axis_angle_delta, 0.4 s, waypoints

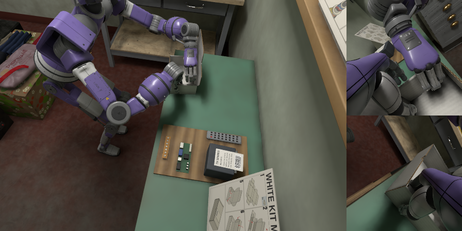R 495 -40 790, 31 -5 -95, -29 95 -15, 6, tips 15 45 123, 21 67 125, 4 65 124, -12 63 121. L 537 19 852, 13 -15 -98, -18 97 -17, 52, tips 15 -13 124, 21 -81 125, 4 -80 125, -13 -81 121. Base. Camera 572 -832 1674, -6 58 -81, 98 18 5

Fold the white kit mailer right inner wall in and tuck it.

right position: 0.0 0.1 -0.2; rotation: -0.72 0.58 0.39 0.2; gripper: 0.0; thumb: 0.0 0.7 -0.3; index: 0.0 -0.3 -0.1; middle: 0.0 -0.1 0.0; ring: 0.0 0.0 0.0
left position: 0.1 -0.4 -0.7; rotation: -0.43 -0.90 -0.06 0.3; gripper: 5.2; thumb: 0.0 -0.1 0.0; middle: 0.0 0.0 0.0; ring: 0.0 0.1 0.0
base: 0.0 0.0 0.0
